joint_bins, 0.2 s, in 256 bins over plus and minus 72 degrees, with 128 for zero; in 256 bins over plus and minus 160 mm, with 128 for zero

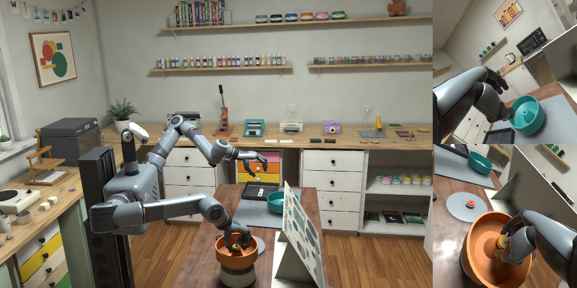R joints 114 101 -108 119 110 -48 -1, 552 -292 138, -1 0 -100, 82 57 0, 35, tips 17 21 124, 26 73 125, 6 72 125, -13 41 66. L joints -38 140 50 121 54 -56 99, 617 187 248, 45 8 -89, -87 -18 -45, 44, tips 17 -17 123, 26 -77 124, 6 -77 125, -15 -78 121. Torso joints 543. Base. Camera 688 -1488 943, -15 94 -31, 99 15 -5

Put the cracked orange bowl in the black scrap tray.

127 130 127 139 93 124 183 93 128 128 128 128 128 128 128 128 128 128 128 128 128 128 128 128 128 128 128 116 128 128 128 128 128 128 128 128 128 128 128 128 128 128 128 128
